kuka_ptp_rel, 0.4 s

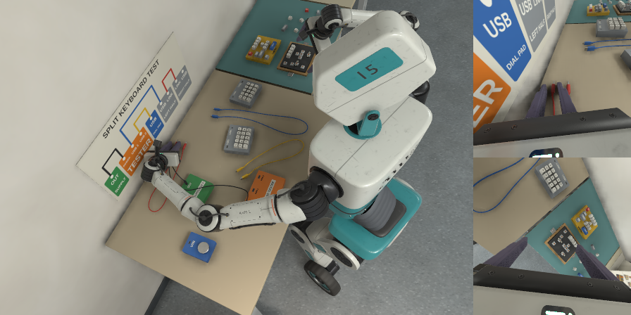R joints 84 55 -59 117 -103 103 -8, 488 -261 980, 41 -2 -91, 81 -45 37, 128. L joints 60 46 -52 49 -68 60 -67, 682 335 817, 51 -60 -61, -76 -65 0, 28. Torso joints 273. Base. Camera -163 544 2017, 43 -25 -87, -69 -71 -14

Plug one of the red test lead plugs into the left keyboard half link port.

L: PTP_REL {A1 -0.02, A2 -0.06, A3 0.07, A4 -0.14, A5 0.08, A6 0.05, A7 -0.18}
L: GRIP(0.0)
